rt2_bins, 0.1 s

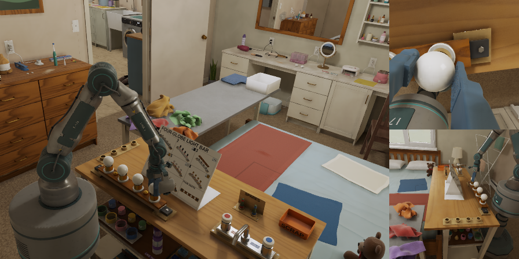R 361 -253 905, 1 0 -100, -42 -91 0, 53. Base. Camera -485 -1060 1863, 72 52 -46, 62 -78 7

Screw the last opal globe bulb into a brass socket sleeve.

0 128 128 128 128 128 128 118 128 128 128
